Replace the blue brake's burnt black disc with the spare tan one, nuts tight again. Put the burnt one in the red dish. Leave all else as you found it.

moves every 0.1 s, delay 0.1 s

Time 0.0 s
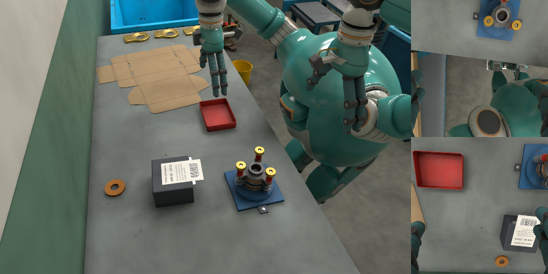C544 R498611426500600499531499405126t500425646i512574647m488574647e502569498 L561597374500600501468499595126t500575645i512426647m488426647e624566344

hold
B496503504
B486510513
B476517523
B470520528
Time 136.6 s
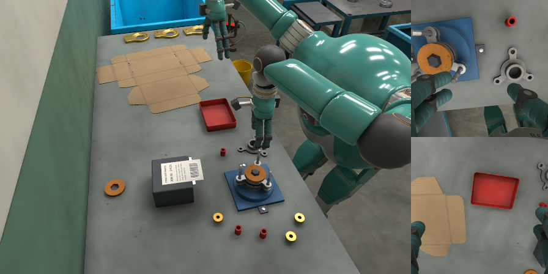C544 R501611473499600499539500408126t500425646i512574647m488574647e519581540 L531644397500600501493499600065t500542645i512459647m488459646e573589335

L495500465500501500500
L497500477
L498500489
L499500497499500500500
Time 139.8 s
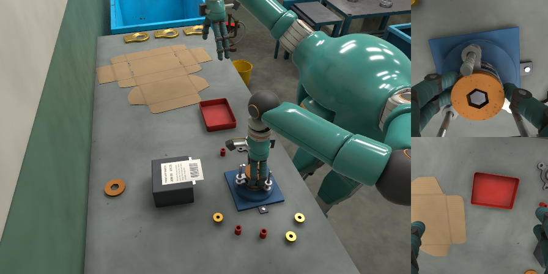C544 R501611473499600499539500408126t500425646i512574647m488574647e519581540 L528661380500600500494500600052t500535645i512468647m488463647e579599326

L500476500
L500474500
L500472500
L501473500e503487504
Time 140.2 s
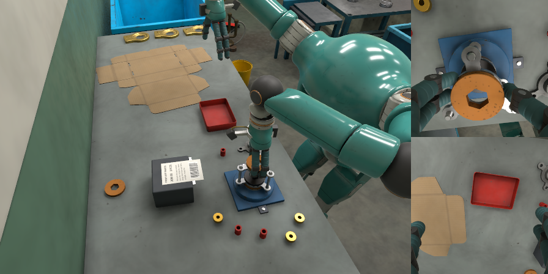C544 R501611473499600499539500408126t500425646i512574647m488574647e519581540 L528650380500600500494500600052t500535645i512468647m488463647e580595327

L501475501e503487504
L501481508e498490506
L501487518e492492509
L503494531e485492515
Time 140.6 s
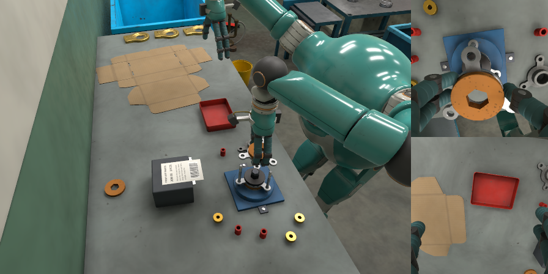C544 R501611473499600499539500408126t500425646i512574647m488574647e519582539 L528641382500600500494500600052t500535645i512468647m488463647e580590329

L505497542e480491520
L506499549e476492525
L506500551e476491528
L506505547e478494527
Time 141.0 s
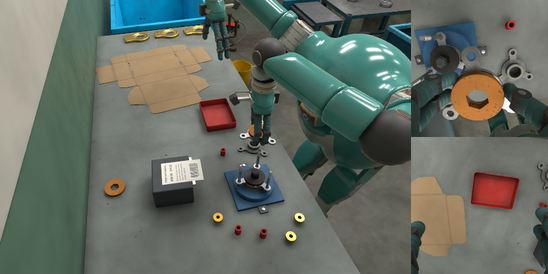C544 R501611473500600499539500408126t500425646i512574647m488574647e519581539 L530640401500600500494500600052t500535645i512468647m488463647e572587337

L505511541e480498524
L504525533501500500500e481505520
L503537525
L502545515
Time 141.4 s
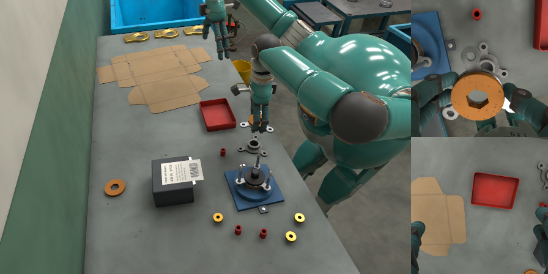C544 R501611473499600499539500408126t500425646i512574647m488574647e519581539 L532648418500600500494500600052t500535645i512468647m488463647e562586349

L501546508
L501539504
L501529501
L500520500
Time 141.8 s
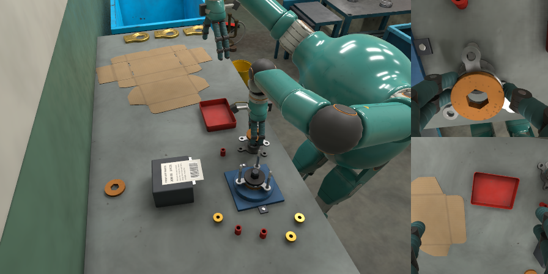C544 R501611473499600499539500408126t500425646i512574647m488574647e519581539 L533667421500600500494500600052t500535645i512468647m488463647e556595352

L500513500t500486497i500510498m500512498
L500506500t500495499i500503499m500504499
Lt500501500i500499500m500499500
Lt500502500i500498500m500498500
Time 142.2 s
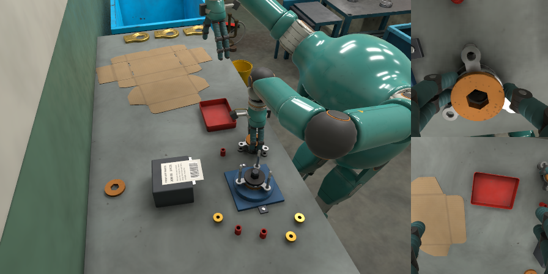C544 R501611473499600499539500408126t500425646i512574647m488574647e519581539 L533672421500600500494500600054t500536645i512467647m488462647e555599352

Lt500503500i500497500m500497500
Lt500504500i500496500m500496500
Lt500505500i500493500m500495500
Lm500499500
Lt500502500
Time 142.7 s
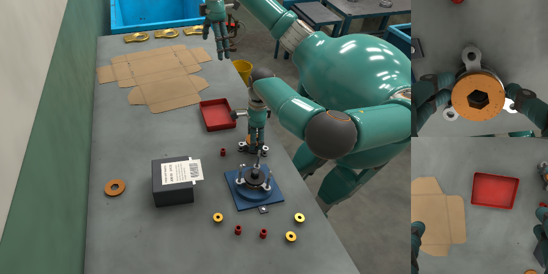C544 R501611473499600499539500408126t500425646i512574647m488574647e519581539 L533672421500600500494500600064t500541645i512462647m488458647e555599352

hold
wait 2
L500492500
L500482500e505487499
L500474500
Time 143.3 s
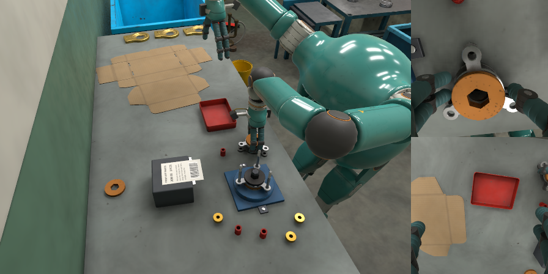C544 R501611473499600499539500408126t500425646i512574647m488574647e519581539 L533670421500600500494500600066t500542645i512459647m488458647e555598351

L500468498
L499461491
L498457482
L497464470
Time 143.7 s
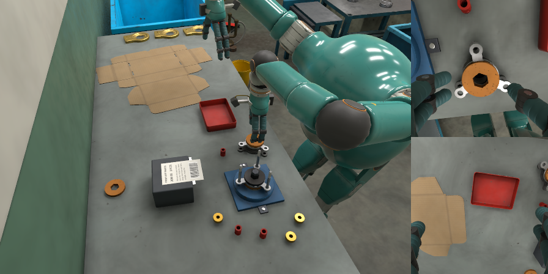C544 R501611473499600499539500408126t500425646i512574647m488574647e519582539 L533656420500600500494500600066t500542645i512459647m488458647e559591350

L496476459e525493474
L494488451
L494496448
L494500449
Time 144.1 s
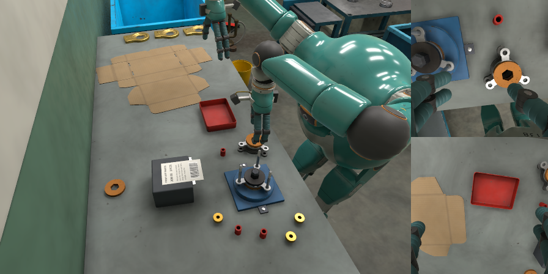C544 R501611473499600499539500408126t500425646i512574647m488574647e519582539 L531644403500600501494499600066t500542645i512459647m488458647e570588339

L494501453
L496501464
L498500476
L499499488
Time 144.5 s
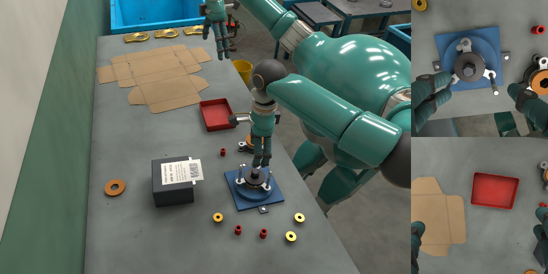C544 R501611473499600499539500408126t500425646i512574647m488574647e519582539 L528645383500600501494499600066t500542645i512459647m488458647e579592328

L499500497e502495501
Le499497502
hold
hold
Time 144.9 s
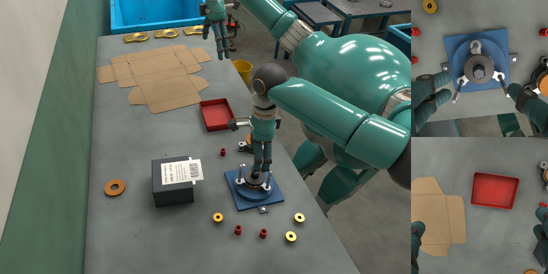C544 R501611473499600499539500408126t500425646i512574647m488574647e519581539 L528644380500600500494500600066t500542645i512459647m488458647e581591328

L502506501499498500500
L504513501499497500500
L503519500500498500500
L501522500
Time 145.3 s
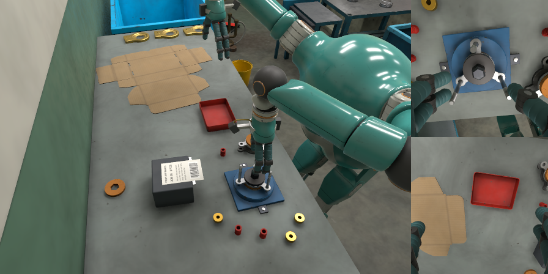C544 R501611473499600499539500408126t500425646i512574647m488574647e519582539 L529647380500600499492501600066t500542645i512459647m488458647e581592327

L500524500
L500524500
L500523500e498506499
L500521500t500496500i500504500m500504500
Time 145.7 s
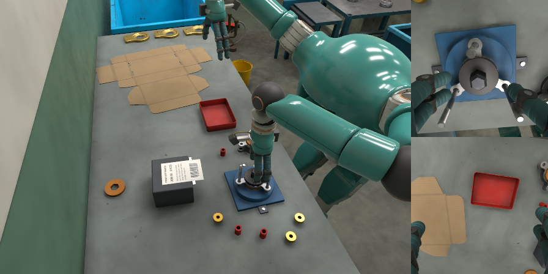C544 R501611473499600499539500408126t500425646i512574647m488574647e519582539 L529658380500600500492500600066t500542645i512459647m488458647e580597326

L500516500t500493500i500506500m500507500
L500512500t500495500i500504500m500503500
Li500503500m500503500
Lt500495500i500505500m500505500
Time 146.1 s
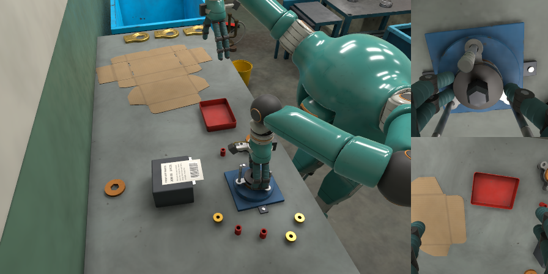C544 R501611473499600499539500408126t500425646i512574647m488574647e519581539 L529665380500600500491500600057t500537645i512463647m488463647e579600326

L500501500m500501500
L500501500i500500499
Li500503499m500503499
Lt500490498i500508499m500509499
L500500500t500485497i500514498m500513498
L500493500t500485496m500513498
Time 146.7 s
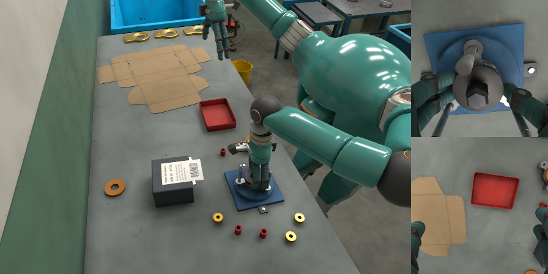C544 R501611473499600499539500408126t500425646i512574647m488574647e519581539 L529665380500600500491500600053t500535645i512464646m488465646e579600326

L500486500t500484496i500514498m500513498
L500480500
L500477500
L500476500
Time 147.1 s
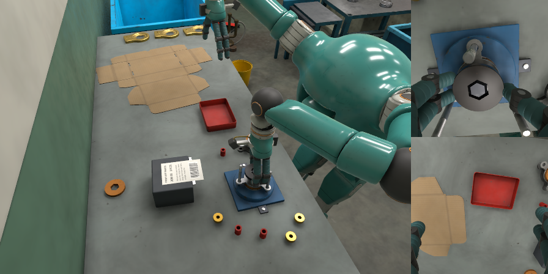C544 R501611473499600499539500408126t500425646i512574647m488574647e519581539 L529659380500600500491500600051t500534645i512465647m488466646e580598326

L500476500
L500477500
L500477500
L500480500
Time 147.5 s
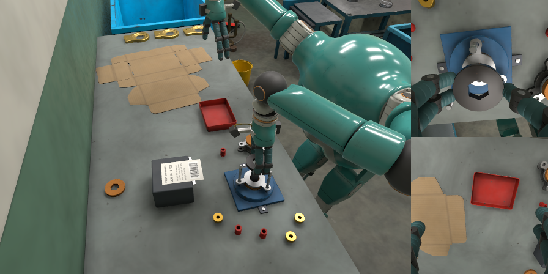C544 R501611473499600499539500408126t500425646i512574647m488574647e519581539 L529648380500600500492500600051t500534645i512465647m488466646e581594327

L500484500
L500491500
hold
hold
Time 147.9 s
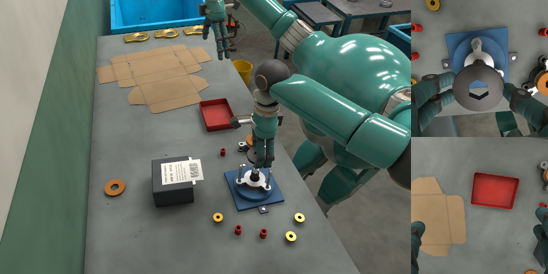C544 R501611473499600499539500408126t500425646i512574647m488574647e519581539 L529643380500600500492500600051t500534645i512465647m488466646e581591327

hold
B500500498
B500501491
B501502481
B501504470
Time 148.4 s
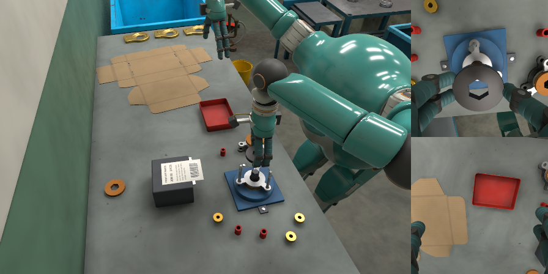C544 R501611475499600499537500407126t500425646i512574647m488574647e520581540 L528643382500600500493500600051t500534645i512465647m488466646e580591328

B501505461
B502506452
B502506444
B502507437
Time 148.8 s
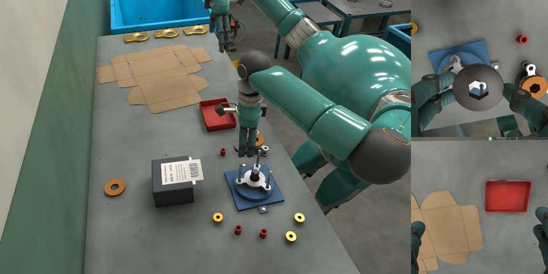C544 R506611487499600499525500403126t500425646i512574647m488574647e531581549 L520643391500600500506500600051t500534645i512465647m488466646e566591331

B503508432
B503508428
B503508424
B503509422
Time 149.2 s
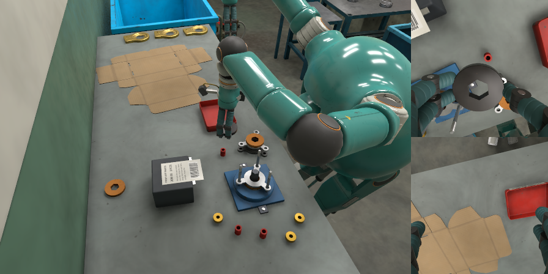C544 R516611507499600500504500400126t500425646i512574647m488574647e552581562 L509643410500600500527500596051t500534645i512465647m488466646e542591341

B503509421
B503509422
B503508425
B503508428
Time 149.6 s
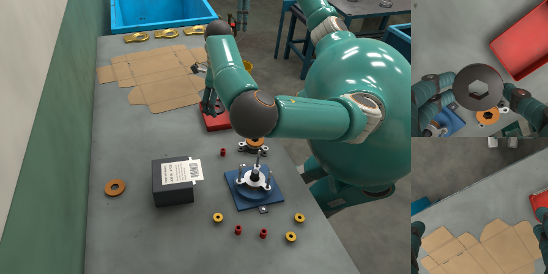C544 R532611526499600500480500402126t500425646i512574647m488574647e581581570 L502643434500600500550500587051t500534645i512465647m488466646e518591359

B503508433
B502507439
B502506446
B502505453
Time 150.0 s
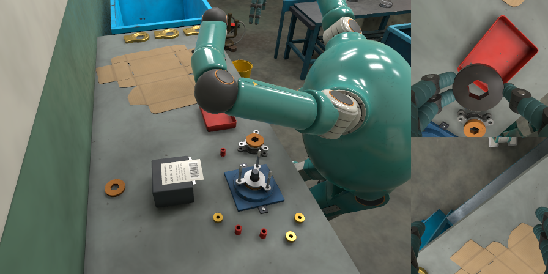C544 R548611538499600500461500408126t500425646i512574647m488574647e606581572 L501643454500600500566500575051t500534645i512465647m488466646e500591378

B501504462
B501503472
B501502482
B500501492
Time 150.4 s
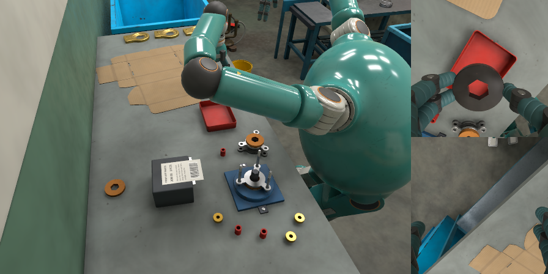C544 R558611544499600500451500413126t500425646i512574647m488574647e621581571 L502643465500600500574500567051t500534645i512465647m488466646e492591391

hold
hold
hold
hold
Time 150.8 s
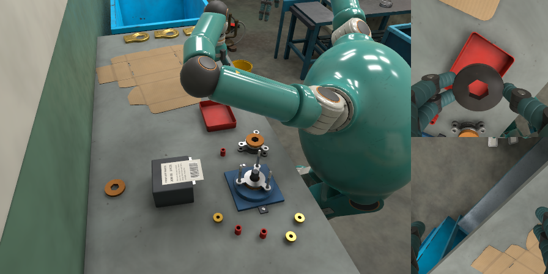C544 R559611544499600500450500413126t500425646i512574647m488574647e623581570 L502643466500600500574500567051t500534645i512465647m488466646e492591392

L499500497500491500500
L497500492500480500500
L495500487500467500500
L494501484501456500500
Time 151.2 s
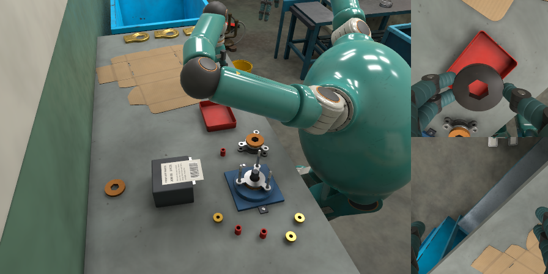C544 R559611544499600500450500413126t500425646i512574647m488574647e623581570 L501643463500600500559500581051t500534645i512465647m488466646e492591391

L493506482501452500500e505496480
L493512483500454500500e504498482
L495521487500463500500e501504486
L497529491500474500500e499508490
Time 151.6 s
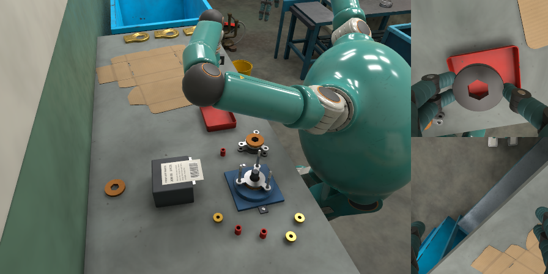C544 R559611544499600500450500413126t500425646i512574647m488574647e623581570 L498647456500600500494500600051t500534645i512465647m488466646e493590383

L498527495500486500500
L499519498500495500500
L500510500
hold
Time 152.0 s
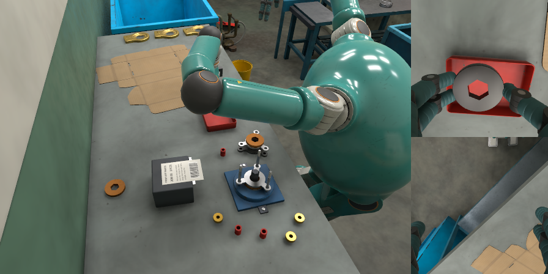C544 R559611544499600500450500413126t500425646i512574647m488574647e623582570 L497657454500600500475500597051t500534645i512465647m488466646e493593380

hold
hold
L505502504500501500500
L511506508500502500500
L515511511500503500500
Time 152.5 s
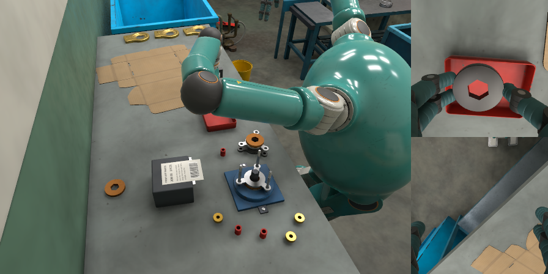C544 R559611544499600500450500413126t500425646i512574647m488574647e623581570 L498658455500600500476500597051t500534645i512465647m488466646e492594381

L515515513501504500500
L510519509
L506521504500501500500
L502521501
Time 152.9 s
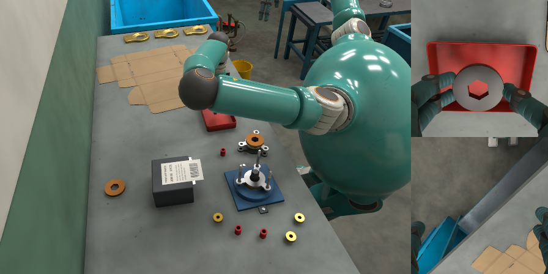C544 R559611544499600500450500413126t500425646i512574647m488574647e623581570 L504664459500600500480500598051t500534645i512465647m488466646e490596387

L500519500e498506504
L500515500e499502502
L500511500t500488498i500511499m500509499e499503502
L500506500t500496500i500504500m500503500
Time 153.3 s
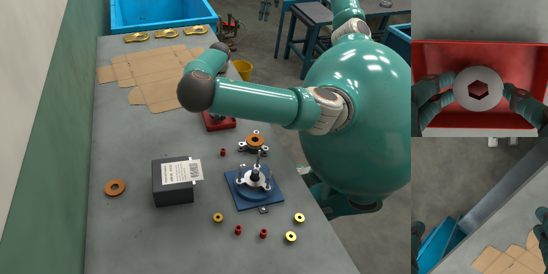C544 R559611544499600500450500413126t500425646i512574647m488574647e623581570 L504672460500600500480500598051t500534645i512465647m488466646e489599388

Lt500501500i500499500m500499500
Lt500502500i500498500m500498500
Lt500503500i500497500m500497500
Lt500504500i500496500m500496500
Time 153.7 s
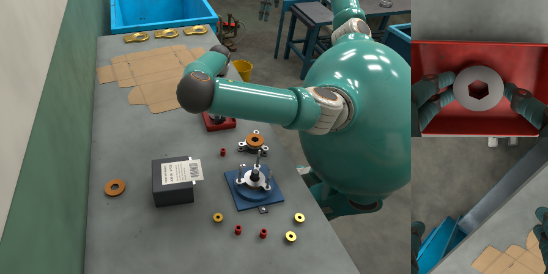C544 R559611544499600500450500413126t500425646i512574647m488574647e623581570 L504674460500600500480500598055t500536646i512464647m488464647e489600389

Lt500506500i500495500m500494500
Lm500496500
hold
hold
